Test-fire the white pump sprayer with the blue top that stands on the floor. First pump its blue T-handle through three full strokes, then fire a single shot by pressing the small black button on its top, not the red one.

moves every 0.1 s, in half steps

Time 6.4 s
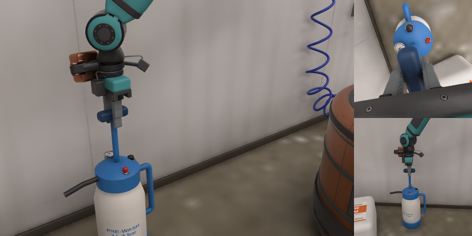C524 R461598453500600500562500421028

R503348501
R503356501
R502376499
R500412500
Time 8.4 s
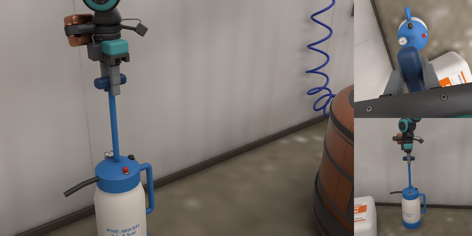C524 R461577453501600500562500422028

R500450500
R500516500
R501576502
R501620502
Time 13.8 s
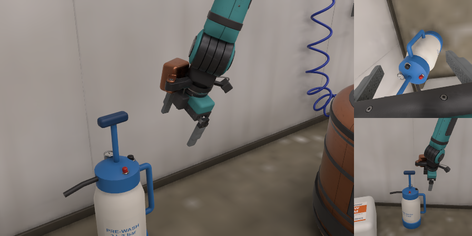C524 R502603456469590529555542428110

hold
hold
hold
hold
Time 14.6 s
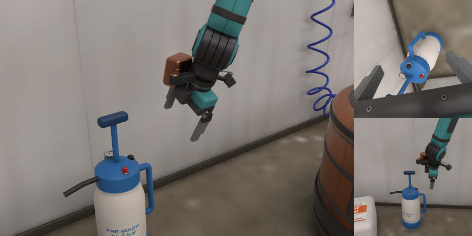C524 R503601456469590529555542428110

hold
hold
hold
hold
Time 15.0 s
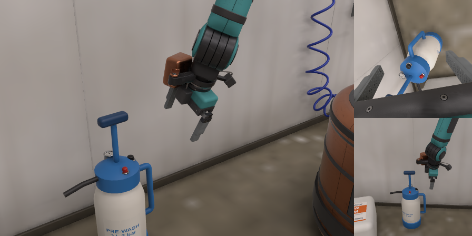C524 R503601456469590529555542428110

done
